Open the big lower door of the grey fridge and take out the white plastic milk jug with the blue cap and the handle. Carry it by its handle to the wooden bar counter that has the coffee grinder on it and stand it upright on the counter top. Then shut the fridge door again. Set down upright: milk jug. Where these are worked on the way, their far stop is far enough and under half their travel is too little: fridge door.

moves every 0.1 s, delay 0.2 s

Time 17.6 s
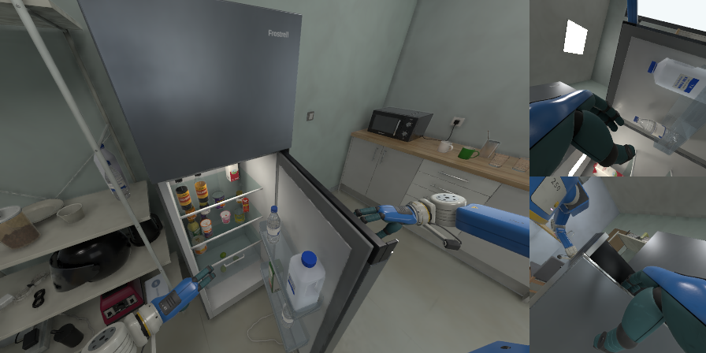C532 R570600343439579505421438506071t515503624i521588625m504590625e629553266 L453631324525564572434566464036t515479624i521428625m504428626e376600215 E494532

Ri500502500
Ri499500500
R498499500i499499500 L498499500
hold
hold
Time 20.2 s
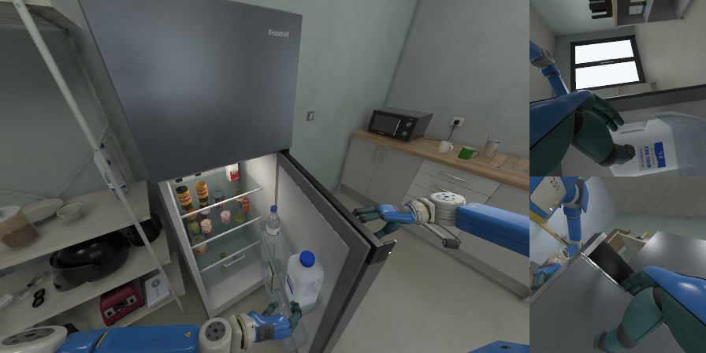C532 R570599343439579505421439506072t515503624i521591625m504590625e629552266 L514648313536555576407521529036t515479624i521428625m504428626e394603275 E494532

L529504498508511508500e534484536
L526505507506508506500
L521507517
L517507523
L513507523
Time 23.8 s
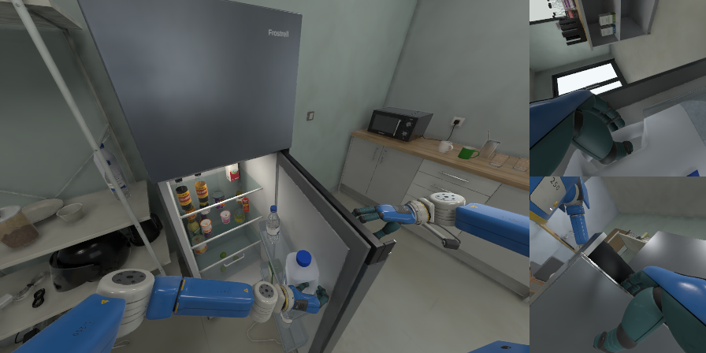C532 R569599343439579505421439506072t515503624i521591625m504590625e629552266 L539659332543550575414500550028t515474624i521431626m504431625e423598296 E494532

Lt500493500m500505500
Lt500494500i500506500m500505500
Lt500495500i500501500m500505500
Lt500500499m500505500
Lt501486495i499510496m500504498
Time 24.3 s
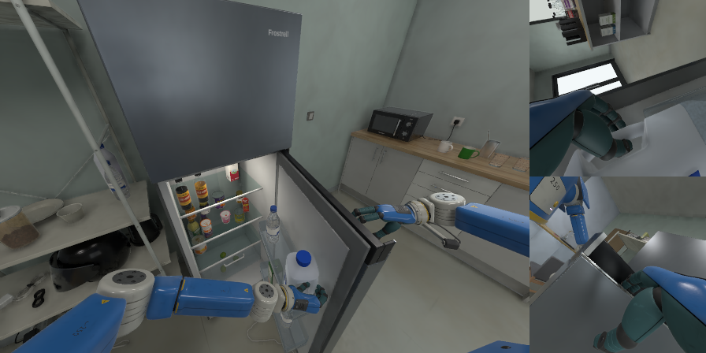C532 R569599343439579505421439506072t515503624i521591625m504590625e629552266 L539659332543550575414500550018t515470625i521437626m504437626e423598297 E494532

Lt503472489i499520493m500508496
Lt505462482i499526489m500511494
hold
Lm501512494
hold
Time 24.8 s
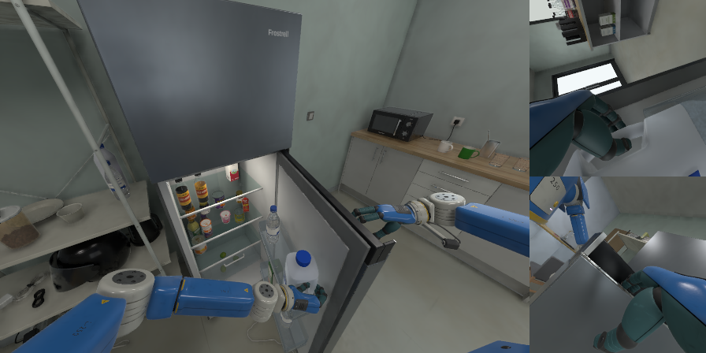C532 R569599343439579505421439506072t515503624i521591625m504590625e629552266 L539659332543550575414500550014t515468624i519438625m504439625e423598296 E494532

Li503526489
hold
hold
L498491499
R498498499501500501500 L497483498
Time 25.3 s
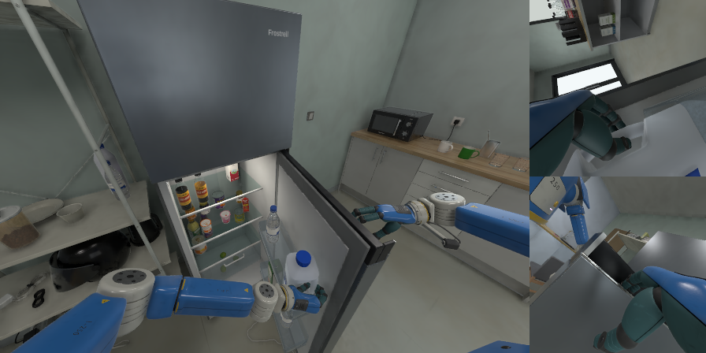C532 R569599343439579505421439506072t515503624i521591625m504590625e629552266 L539659332543550575414499550014t516467624i521438625m504438625e423598297 E494532

R498496498501500504500 L498475498
R498493498501500507500 L498470498t501464483
R498488498501500511500 L498460497
R500486498501500513500 L497452498
R506487500501500512500 L496448498
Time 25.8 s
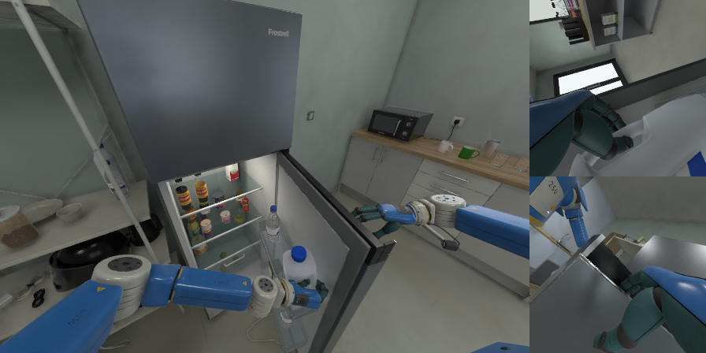C532 R569598343434575505426433506072t515503624i521591625m504590625e629553266 L538649332543550575413500550014t519468624i521438626m504440625e421591300 E494532

R515489503501500508500 L493449498501499500500t499464482m500510495
R525493507501501504500 L483454497501497500500e486458509
R533497509500502502500 L471460497500494500500
R539504510500507501500 L457471497500490500500
R541509509500511501500 L448482496501488499500
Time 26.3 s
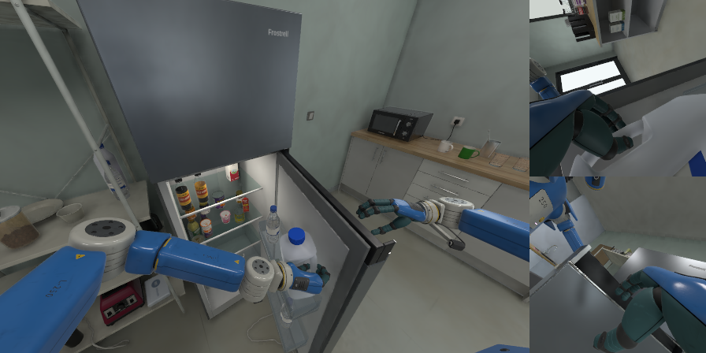C532 R576593345423564507437423505072t515503624i521591625m504590625e628557266 L533626331541550576412500548014t518468624i521438626m504440625e416571307 E494532

R541514509501515502500 L443489495501487499500
R538515507501515503500 L446491495501488500500t498464482
R531513506501513502500 L457493496500490500500
R522509504500509501500 L471495498500493500500
R512505502500505500500 L485497499501496500500e492496494
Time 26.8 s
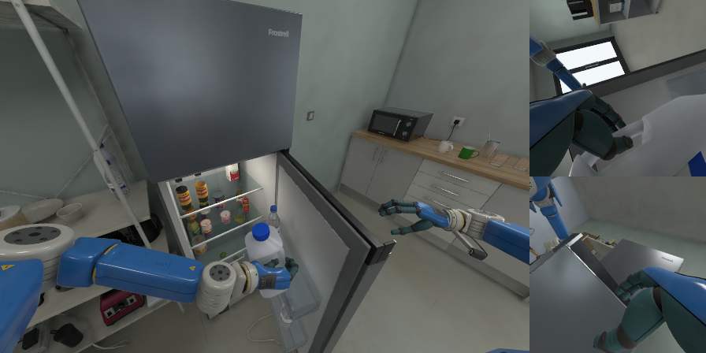C532 R598600352424560525443420518072t515503624i521591625m504590625e628563266 L506619330525550583404501528014t517467624i521438626m504440625e393566296 E494532

R504501500500502500500 Le499496500
L499498499
L500498498500500501500
Lt498464483
hold
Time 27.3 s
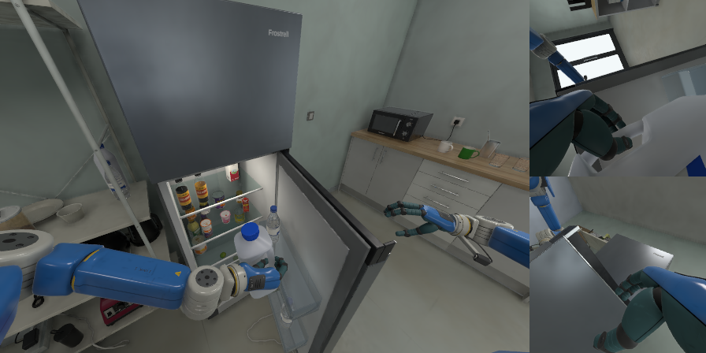C532 R601602353425560528444420521072t515503624i521591625m504590625e628564266 L502619330522550584403501525014t517467624i521438626m504440625e390565294 E494532

hold
hold
hold
hold
R499498497
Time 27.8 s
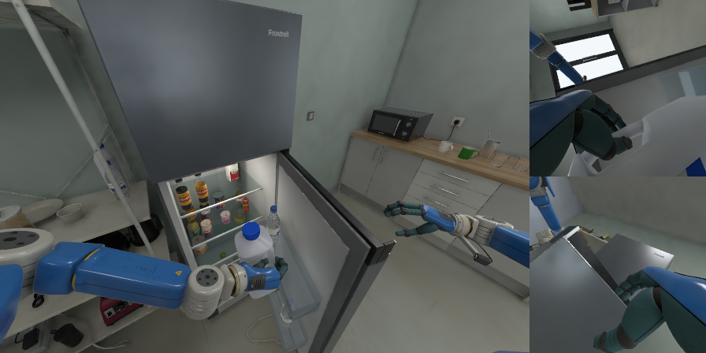C532 R601602353425560528444420521072t515503624i521591625m504590625e628564266 L502619330522550584403501525014t517468624i521438626m504440625e391564294 E494532

Lt497464482
hold
hold
B497499499
B488497498
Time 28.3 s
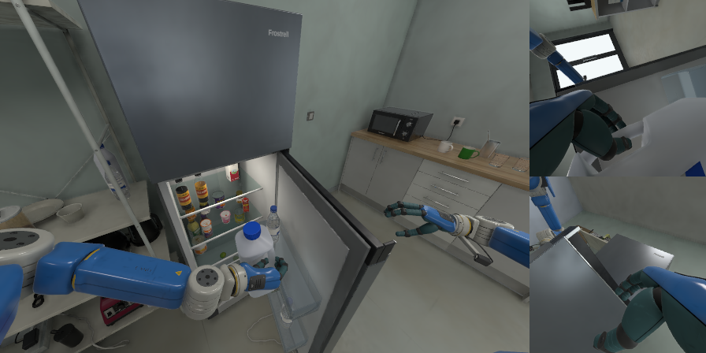C532 R601602353425560528444420521072t515503624i521591625m504590625e628564266 L502619330522550584403501525014t515468624i521438626m504439625e391565294 E494532

L499497498501500501500 B476493495
B463490492
B453486490
B445484489
B439483487
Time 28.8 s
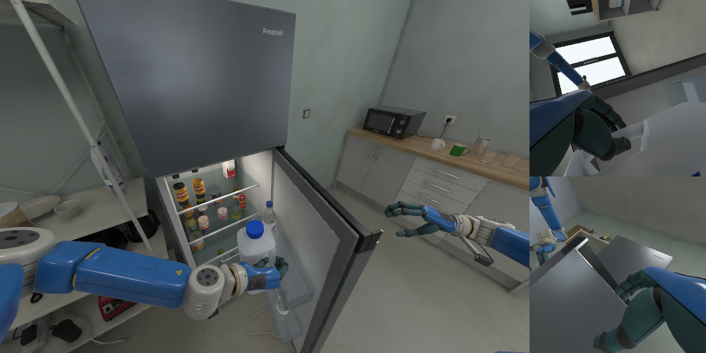C532 R602602352425560528443420521072t515503624i521591625m504590625e630564264 L503619330522550584403501525014t514467624i521439625m504439625e392564293 E494532

B437483486
L499499499 B438483487
B442484488
R496497500 B449486489
B458488490
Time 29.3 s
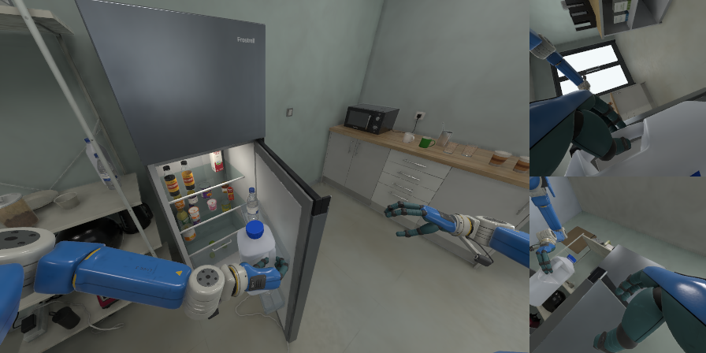C532 R601602353425560528444420521072t515503624i521591625m504590625e626564269 L502619331521550584403500525014t514467624i521438625m504439625e389564298 E494532

B469491493
B481495496
B492497497
B498497489
B497494476
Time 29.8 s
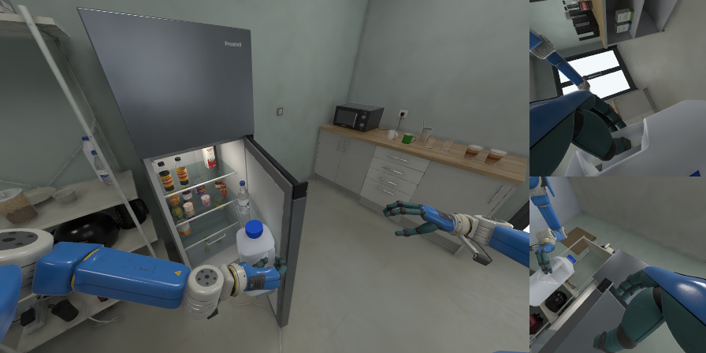C531 R601601354425560528444420521072t515503624i521591625m504590625e627564268 L502618331521550584403500525014t514467624i521438625m504439625e389565296 E494532

B494491462
B490487450
B488484439
Lt501465483i499525489m501512494 B486482431
B485482425
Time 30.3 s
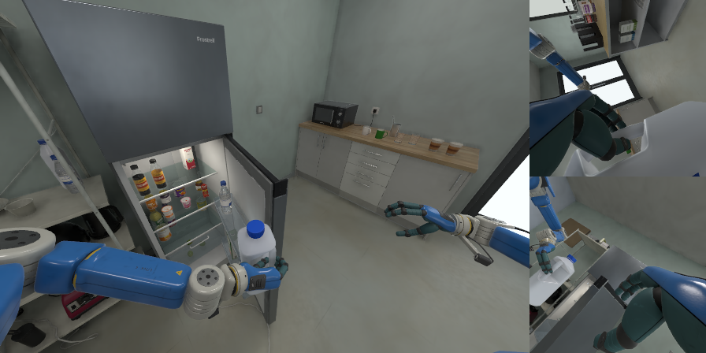C532 R602601352425561528443420521072t515503624i521591625m504590625e629564268 L503619330522550584403501525014t514467624i521439625m504439625e391564292 E494532

B485482423
B485482424
Li502526488m501511495 B486483428
B486484433
B489486442
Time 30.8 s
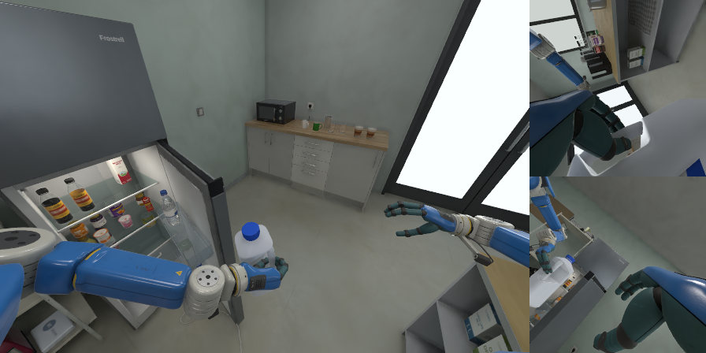C532 R601602352425560528444420521072t515503624i521591625m504590625e625564269 L502619330521550584403500525014t515468624i518438625m504439625e387564292 E494532

B491489455
B494492468
B497495482
L495498500 B500499492
B501501493
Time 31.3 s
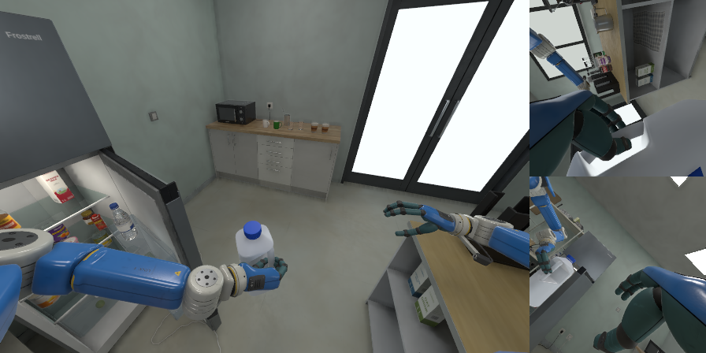C532 R600602353425560528444420521072t515503624i521591625m504590625e626564267 L501619331521550584403500525014t515468624i521439625m505439625e388564294 E494532

B502501487
B504501479
B505501471
B507501463
B508501456
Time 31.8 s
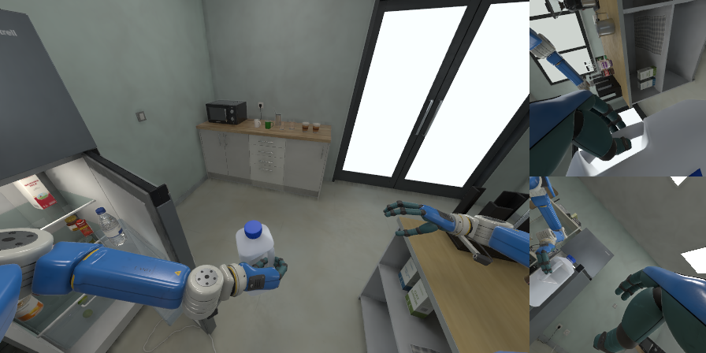C532 R601601353425560528443420521072t515503624i521591625m504590625e629564267 L502619331522550584403500525014t515468624i521439625m505439625e391564293 E494532

B509502450
B509502444
B511502438
B512503432
B512503428
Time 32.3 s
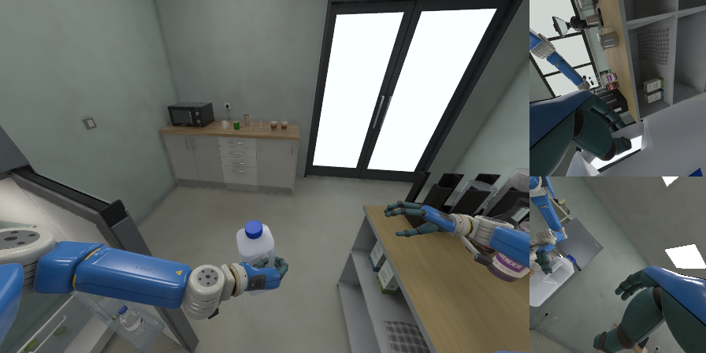C532 R601602353425560528444420521072t515503624i521591625m504590625e627564268 L502619330521550584403500525014t515468624i521439625m505439625e389564291 E494532

B513503424
B514502420
B515503417
B515503416
B515503413
